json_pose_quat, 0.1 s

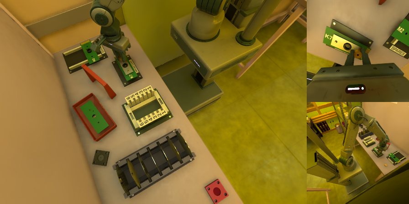R 487 -34 908, 0 0 -100, 54 -84 0, 22. Base. Camera 546 428 1440, -15 -35 -93, -88 47 -4
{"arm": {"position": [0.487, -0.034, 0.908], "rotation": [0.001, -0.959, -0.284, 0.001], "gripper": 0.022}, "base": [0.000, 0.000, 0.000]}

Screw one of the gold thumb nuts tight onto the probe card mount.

{"arm": {"position": [0.486, -0.033, 0.909], "rotation": [0.001, -0.998, -0.057, 0.001], "gripper": 0.000}}
